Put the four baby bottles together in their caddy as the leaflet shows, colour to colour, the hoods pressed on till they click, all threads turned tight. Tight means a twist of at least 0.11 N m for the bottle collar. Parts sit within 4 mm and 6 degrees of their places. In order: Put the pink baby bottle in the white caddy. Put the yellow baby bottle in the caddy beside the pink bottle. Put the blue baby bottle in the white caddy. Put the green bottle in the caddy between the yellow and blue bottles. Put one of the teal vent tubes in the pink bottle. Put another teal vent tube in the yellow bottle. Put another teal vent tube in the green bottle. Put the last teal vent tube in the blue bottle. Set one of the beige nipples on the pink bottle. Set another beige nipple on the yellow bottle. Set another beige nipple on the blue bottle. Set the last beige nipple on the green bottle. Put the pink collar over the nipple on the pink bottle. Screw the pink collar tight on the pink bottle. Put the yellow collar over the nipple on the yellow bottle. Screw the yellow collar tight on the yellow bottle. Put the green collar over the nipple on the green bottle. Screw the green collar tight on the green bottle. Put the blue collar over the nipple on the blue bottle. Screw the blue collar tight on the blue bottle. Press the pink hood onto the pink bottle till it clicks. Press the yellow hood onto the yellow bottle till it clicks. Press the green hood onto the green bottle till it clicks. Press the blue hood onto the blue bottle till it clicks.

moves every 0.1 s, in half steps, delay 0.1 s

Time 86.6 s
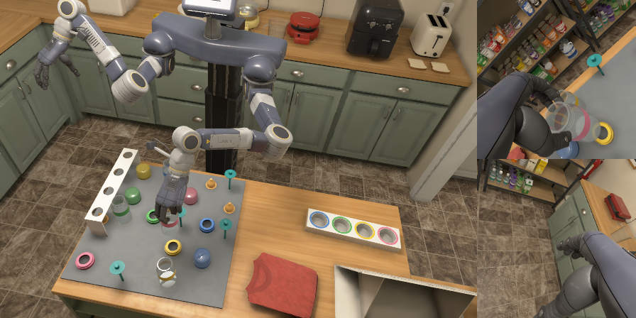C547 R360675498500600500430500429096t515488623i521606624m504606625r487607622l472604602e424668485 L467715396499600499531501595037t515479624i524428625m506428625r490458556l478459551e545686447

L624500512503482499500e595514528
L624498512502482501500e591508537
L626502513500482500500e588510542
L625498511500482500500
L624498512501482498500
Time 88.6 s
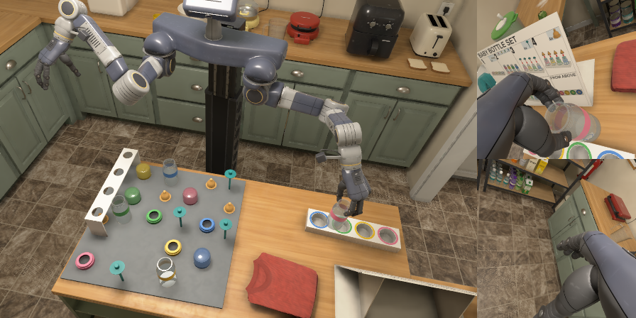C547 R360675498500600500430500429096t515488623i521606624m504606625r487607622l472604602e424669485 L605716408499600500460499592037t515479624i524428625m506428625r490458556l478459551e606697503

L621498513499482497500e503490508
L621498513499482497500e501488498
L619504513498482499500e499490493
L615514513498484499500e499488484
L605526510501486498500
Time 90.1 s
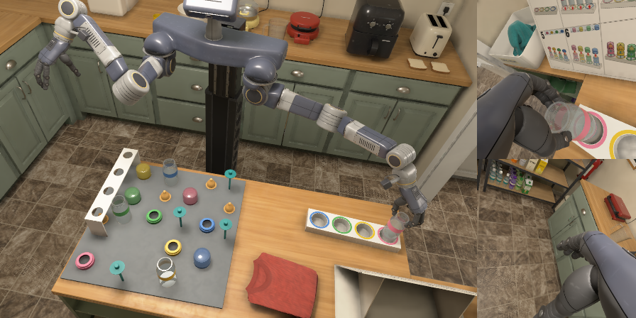C547 R360675498500600500430500429096t515488623i521606624m504606625r487607622l472604602e424669485 L661738413500600500435500576037t515479624i524428625m506428625r490457556l478459551e604700499

hold
hold
L497496503
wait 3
L497502503502500496500
L495510502503500493500
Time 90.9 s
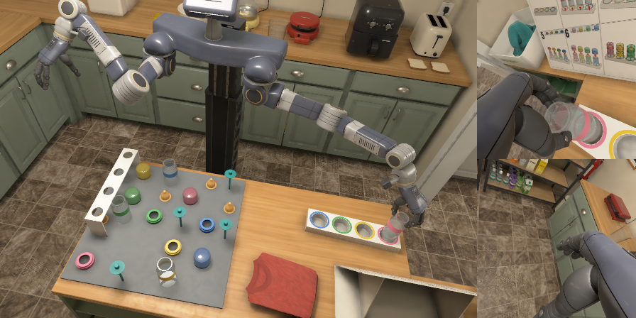C547 R360675498500600500430500429096t515488623i521606624m504606625r487607622l472604602e424669485 L660737413500600500435500576037t515479624i524428625m506428625r490457556l478459551e604700499

L497518503
L498526504501500498500
L498534504e498510504
L499536502
L498528504
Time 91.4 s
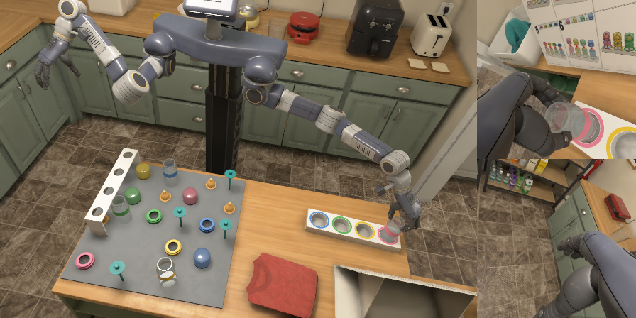C547 R360675498500600500430500429096t515488623i521606624m504606625r487607622l472604602e424669485 L660745413503600502435500576037t515479624i524428625m506428625r490457556l478459551e604703500

L497518503
hold
hold
L499502502
hold
Lt502481496i498510498m500509498
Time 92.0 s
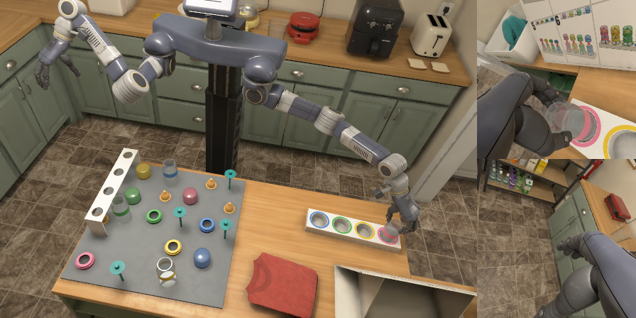C547 R360675498500600500430500429096t515488623i521606624m504606625r487607622l472604602e424669485 L660748413503600502435501576037t515480624i524428625m506428625r490457556l478459551e603705500

L499500502500502500500t501493499i499504499m500503499
Lt500501500i500499500m500499500
L499500502500502500500t500502500i501498500m500498500
Lt500502500i500497500m500496500
Lt500503500i500496500m500496500
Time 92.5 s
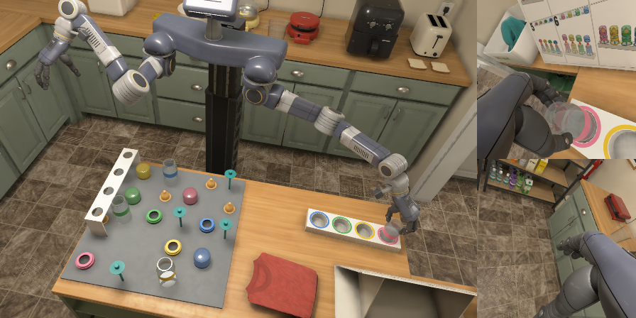C547 R360675498500600500430500429096t515488623i521606624m504606625r487607622l472604602e424669485 L660749413503600502436501577042t515483624i524425625m506426625r490457556l478459551e603705500

L498496504t500504500i500495500m500495500r500500503l501501504
Lt500503500i500497500r500501504l500501503
Lt500501500r500502507l501502506
L499494502t500503500i500497500m500496500l500500503
L499478502m500497500r500499503l500500503
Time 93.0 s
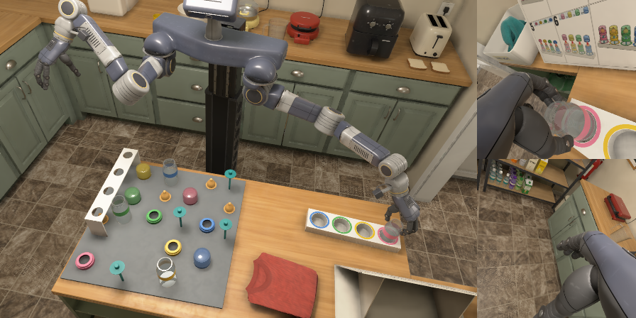C547 R360675498500600500430500429096t515488623i521606624m504606625r487607622l472604602e424669485 L660748413503600502436501577051t515486624i524421625m506421625r490459562l478461556e603706500

L493460501500502500500r500500502l500500502
L470456498500506500500r500500502
L442460491500508500500
L411470484500510500500r500501501l501500501
L387480477499514502500e501508512
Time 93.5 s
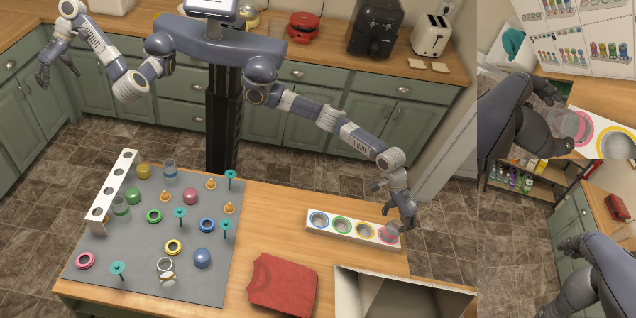C547 R360675498500600500430500429096t515488623i521606624m504606625r487607622l472604602e424669485 L651739411504600502440501580056t515489624i524418625m506418625r490459565l478460559e604703502

L377488475499516502500e500506504
L376492474499518502500e497508497
L374496473501518503500e493510486
L376496474501518503500e491508476
L376496474500520500500e491504472
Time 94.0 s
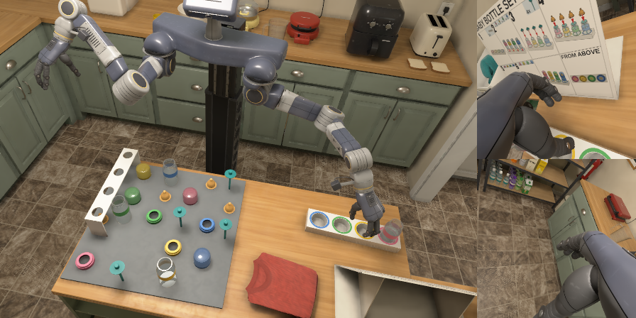C547 R360675498500600500430500429096t515488623i521606624m504606625r487607622l472604602e424669485 L618737403503600501453501588056t515489624i524418625m506418625r490460566l479460559e604706503

L374496473499520502500e488502464
L376494474499520502500e484502458
L376496474499520502500e481500454
L376496474499520502500e478498448
L376494474502520501500e475496445
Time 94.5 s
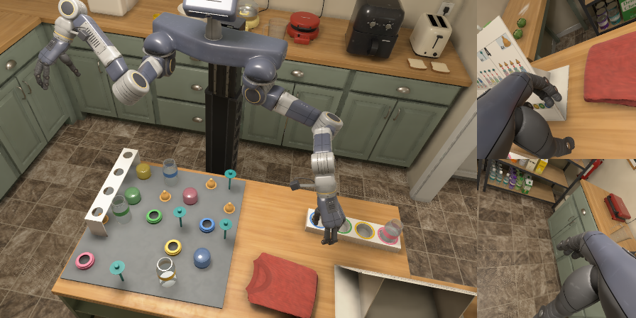C547 R360675498500600500430500429096t515488623i521606624m504606625r487607622l472604602e424669485 L583736395503600500471501596056t515489624i524418625m506418625r490460566l479460559e600707493

L376494474500520500500e468494439
L376496474499522502500e464494440
L375496476499522502500e457494436
L377496477499520502500e452492436
L377494475499520502500e446490436
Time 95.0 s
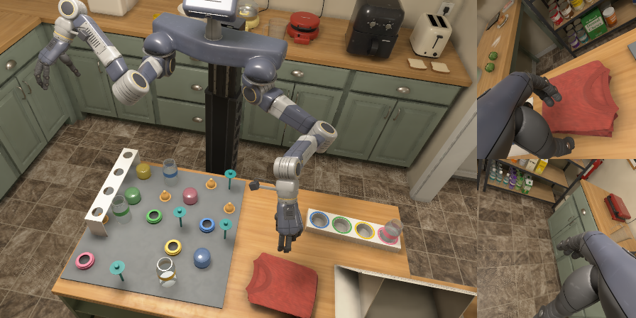C547 R360675498500600500430500429096t515488623i521606624m504606625r487607622l472604602e424669485 L549736387502600500491500600056t515489624i524418625m506418625r490460566l479460559e591705477

L376494474499520502500e440490438
L376494474499520502500e433488439
L377496475500520500500e427488443
L377496475500520500500e421486446
L376494474499518502500e413484449
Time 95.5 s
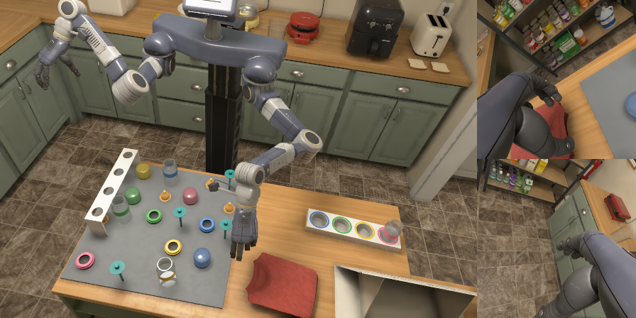C547 R360675498500600500430500429096t515488623i521606624m504606625r487607622l472604602e424669485 L514735379501600500510500599056t515489624i524418625m506418625r490460566l479460559e574702460

L376494474499518502500e406486455
L377496475497518501500e401486462
L377498475497516501500e395486470
L381500477499516502500e390482476
L394502478499514502500e392486486
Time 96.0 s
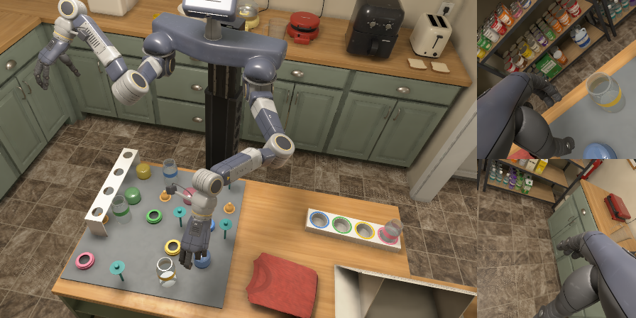C547 R360675498500600500430500429096t515488623i521606624m504606625r487607622l472604602e424669485 L480734371501600500527499596056t515489624i524418625m506418625r490460566l479460559e548697449

L413506483497510501500
L445512490497506501500
L474516495
L495512498
hold
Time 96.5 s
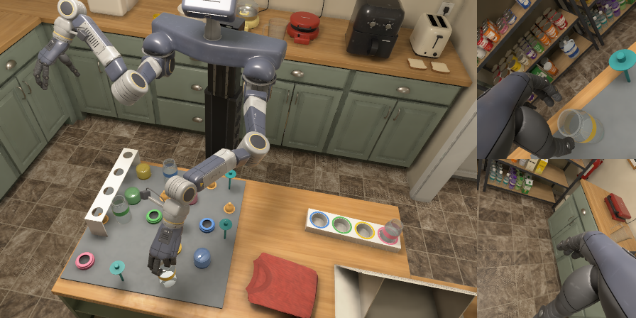C547 R360675498500600500430500429096t515488623i521606624m504606625r487607622l472604602e424669485 L462738367500600500533500594056t515489624i524418625m506418625r490460566l479460559e528696447

L504498502500502500500
hold
hold
hold
hold
L505500504
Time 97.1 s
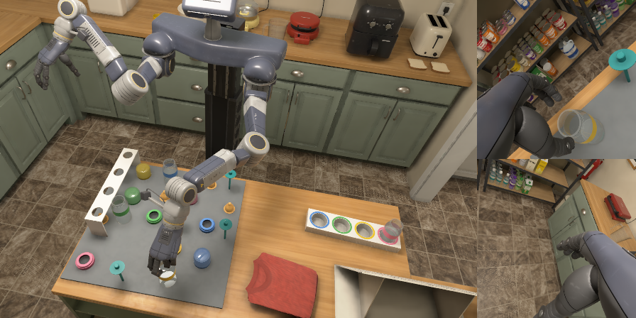C547 R360675498500600500430500429096t515488623i521606624m504606625r487607622l472604602e424669485 L462738367500600500534500594056t515489624i524418625m506418625r490460566l479460559e527696447

hold
hold
hold
L503510503
L503524503
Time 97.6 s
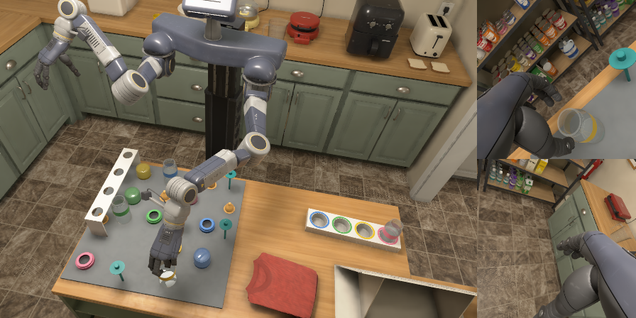C547 R360675498500600500430500429096t515488623i521606624m504606625r487607622l472604602e424669485 L463738367500600500534500594056t515489624i524418625m506418625r490460566l479460559e528696447

L504534502
L502536501t500496500i500504500m500504500
L501528503t500495500i500505500m500505500
L501518503t500495500i500505500m500505500
L501508503t500496500i500505500m500505500
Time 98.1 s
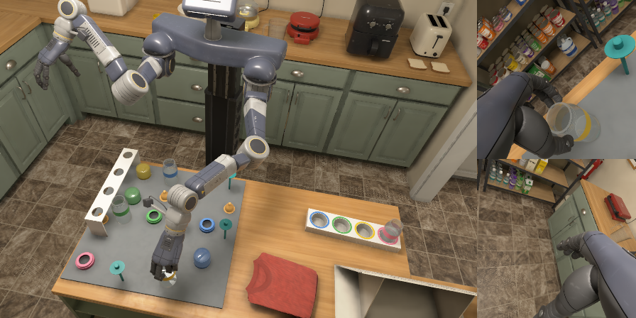C547 R360675498500600500430500429096t515488623i521606624m504606625r487607622l472604602e424669485 L463747367500600500534500594048t515485625i524422625m506422625r490460566l479460559e528700448

Lt500496500i500504500m500505500
Lt500496500i500504500m500505500
Lt500501500i500499500m500505500
Lt500491499i500503500m500503499r500500499
Lt501480496i499508499m500507498r500500497l500500497
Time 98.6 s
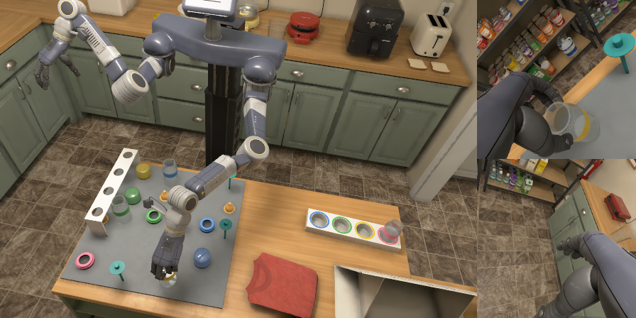C547 R360675498500600500430500429096t515488623i521606624m504606625r487607622l472604602e424669485 L463748367500600500534500594042t515483625i524426625m506428625r490460566l479460559e528701448

L503494503500498500500t502472493i499512498m500510496
L505478504t502475494m499512496r500500497
L509458504t502474493i499514497m499515495r500500497l501499498
L526442510l501499498e528472495
L549438518500498500500r500500497l500499498
